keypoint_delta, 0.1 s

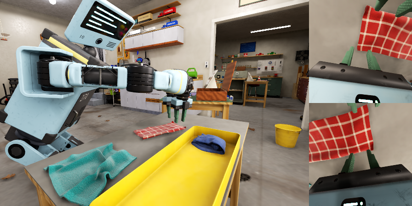R 135 242 785, -8 99 10, 87 3 50, 38. L 110 249 902, 3 99 -13, -87 -4 -49, 39. Base. Camera 302, 0 18 98, 100 2 0

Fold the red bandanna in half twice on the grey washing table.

R519508522497499497497501497 L501502499499499500499499500
